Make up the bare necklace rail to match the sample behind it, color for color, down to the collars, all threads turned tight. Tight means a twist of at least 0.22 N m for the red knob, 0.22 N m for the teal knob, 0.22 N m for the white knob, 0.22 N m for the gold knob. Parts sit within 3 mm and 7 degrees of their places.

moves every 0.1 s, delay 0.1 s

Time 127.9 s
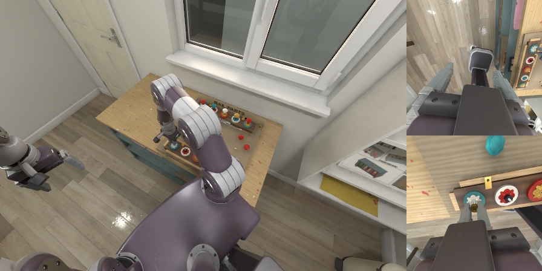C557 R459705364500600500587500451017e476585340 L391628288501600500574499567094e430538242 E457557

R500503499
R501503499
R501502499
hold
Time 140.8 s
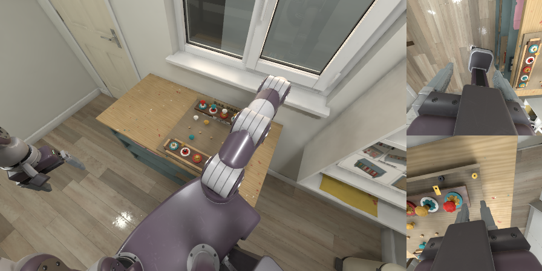C557 R595693393502600504587500451029e561594346 L390629288501600500574499567094e429539242 E457557

R506499502
R502499500501500499500
hold
hold
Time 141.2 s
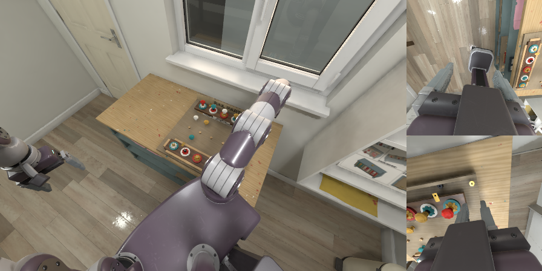C557 R598693395503600506587500451029e562595346 L390629288501600500574499567094e429539242 E457557

hold
hold
B503497500
B507493500
B508492500
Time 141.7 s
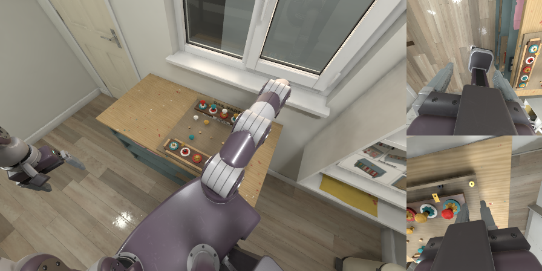C557 R599692395503600506587500451029e562595348 L390629289501600500574499567094e429539244 E457557

hold
hold
hold
R499496495
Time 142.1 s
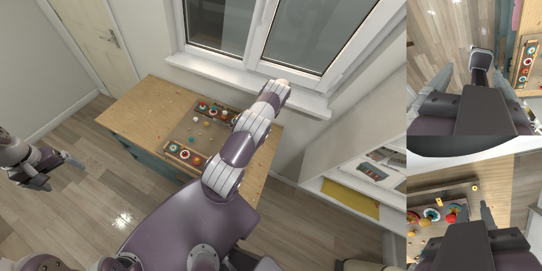C557 R598693394503600505587500451029e562594345 L390629288501600499574500567094e429539240 E457557

hold
hold
hold
hold
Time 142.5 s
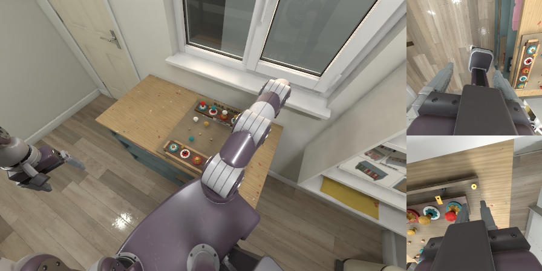C557 R598693395503600506587500451029e562595346 L390629288501600500574500567094e429539242 E457557

hold
R504505504500501500500
R509514511500503500500
R509527512501505500500
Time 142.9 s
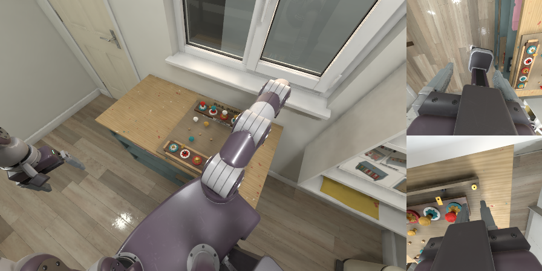C557 R600695397503600505587500450029e563601348 L390629288501600500574499567094e429539242 E457557

R507535508501505499500
R504531503501504499500
R501519501
R500509499
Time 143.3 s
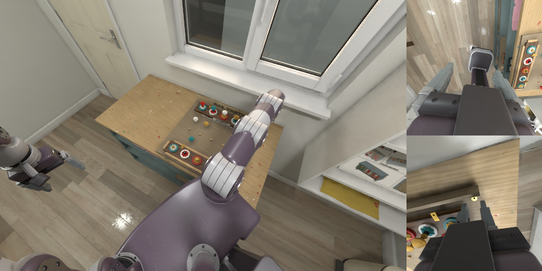C557 R602707399504600505583500445029e563614348 L390629288501600500574500567094e429539241 E457557

R500501499501501499500
R500499499
hold
hold
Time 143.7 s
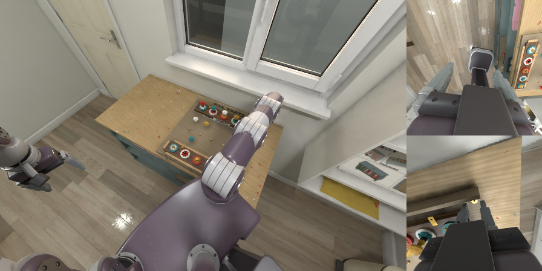C557 R602709399505600506583499444029e564615349 L390629288501600500574499567094e429539242 E457557

hold
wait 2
R500507498
R500515498
R500521498
